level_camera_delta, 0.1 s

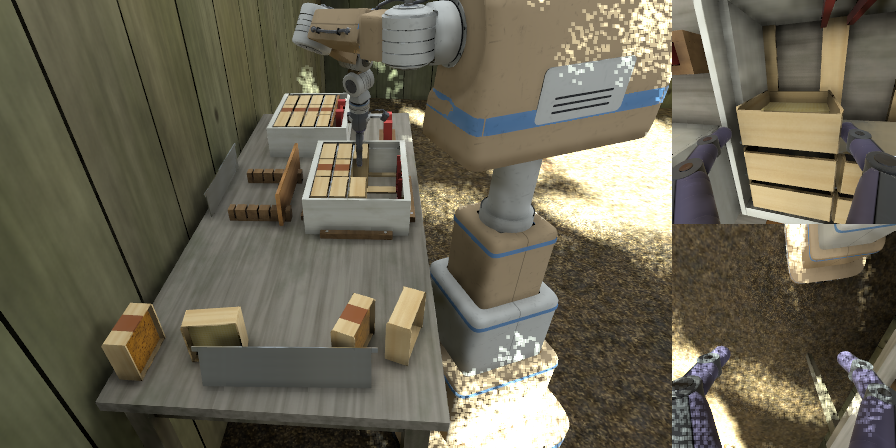R 590 492 1289, 0 100 0, -99 0 -14, 111, tips 0 -64 146, 0 64 146. L 52 609 1251, 2 98 21, -9 21 -97, 111, tips 0 64 147, 0 -63 147. Base. Camera 728, -2 58 81, 100 4 0

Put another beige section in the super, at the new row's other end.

R500500500500500500499t500500500i500500500 L501500501500500500499t500500500i500500500 B500500500
